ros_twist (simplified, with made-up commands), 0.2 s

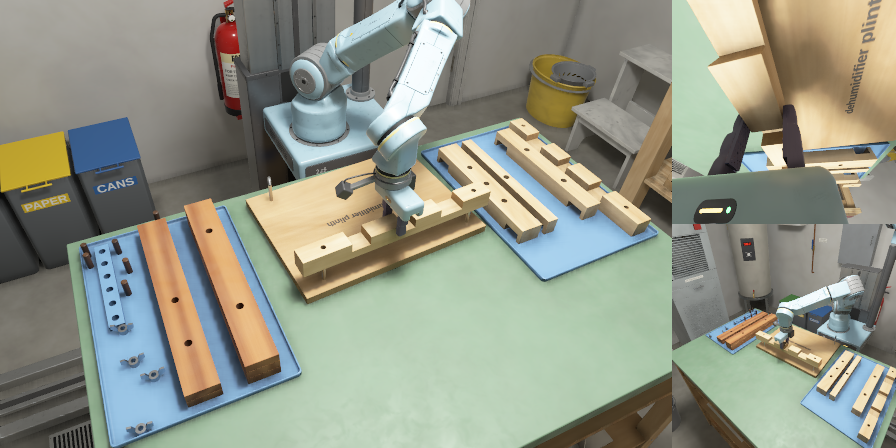R 576 -71 104, 1 0 -100, -100 -6 -1, 37. Base. Camera 1235 -483 821, -66 30 -69, 41 91 0

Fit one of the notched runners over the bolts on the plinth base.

twist: {linear: {x: -0.004, y: 0.003, z: -0.086}, angular: {x: 0.00, y: 0.00, z: 0.00}}
gripper: {position: 0.028}
cmd_vel: {linear: {x: 0.000, y: 0.000}, angular: {z: 0.00}}
